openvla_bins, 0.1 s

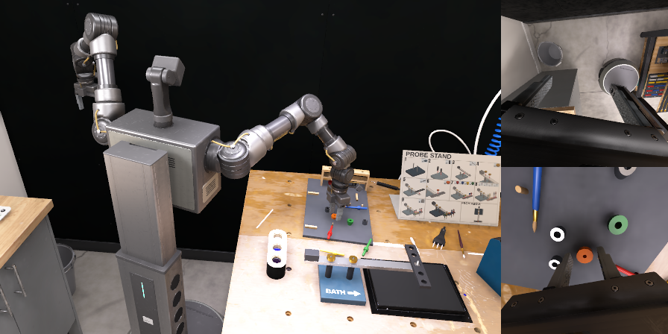R 362 202 1721, -2 86 51, 34 49 -80, 44. L -731 -267 1850, -2 86 51, 92 22 -32, 110. Base. Camera 1083, 2 -86 -51

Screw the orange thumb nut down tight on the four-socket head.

128 128 128 128 128 128 103 128 128 128 128 128 128 255 128 128 128
